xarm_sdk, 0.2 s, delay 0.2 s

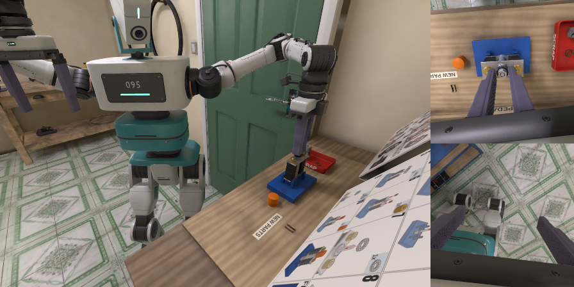R 304 -165 1158, 0 0 -100, 0 -100 0, 128. L 247 532 1000, 0 0 -100, -74 67 1, 22. Camera 784 307 1309, -88 -6 -48, -5 100 -2
right.set_servo_cartesian([304.2, -165.4, 1157.6, -179.8, 0.2, -0.1])
right.set_gripper_position(850)
left.set_servo_cartesian([246.7, 532.2, 1000.2, 179.7, -0.1, -132.4])
left.set_gripper_position(146)

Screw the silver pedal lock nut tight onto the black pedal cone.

right.set_servo_cartesian([304.2, -165.4, 1157.7, -179.8, 0.2, -0.1])
left.set_servo_cartesian([246.4, 532.2, 1000.3, 180.0, 0.1, -83.0])
